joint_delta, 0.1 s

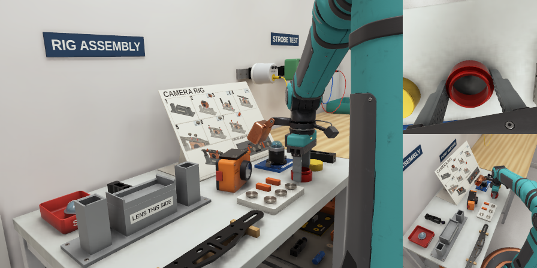R joints 47 -1 118 0 62 -61, 434 -399 15, 0 0 -100, -24 97 0, 58. Camera -36 334 323, 76 -61 -21, -63 -77 -5

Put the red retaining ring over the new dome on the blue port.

R500492483500526505490
